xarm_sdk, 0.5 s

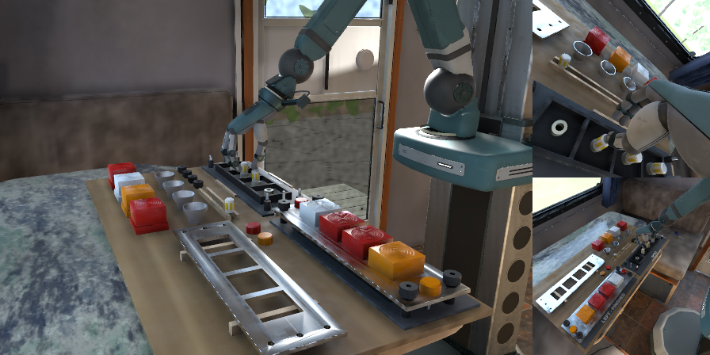R 540 -85 390, 0 0 -100, 98 -21 0, 21, tips 15 29 123, 24 65 125, 7 66 126. Base. Camera 941 862 681, -41 -86 -30, -90 43 0
arm.set_servo_cartesian([540.4, -84.5, 389.8, -179.9, -0.1, 78.1])
arm.set_gripper_position(186)
arm.move_thumb(15.0, 29.4, 123.4)
arm.move_index(23.8, 65.1, 125.2)
arm.move_middle(6.7, 65.8, 125.6)
base.move(0.0, 0.0, 0.0)

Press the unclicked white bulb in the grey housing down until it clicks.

arm.set_servo_cartesian([540.2, -84.2, 396.9, -180.1, 0.1, 78.2])
arm.set_gripper_position(207)
arm.move_thumb(15.4, 27.2, 124.6)
arm.move_index(23.8, 65.2, 125.9)
base.move(0.1, 0.0, 0.0)
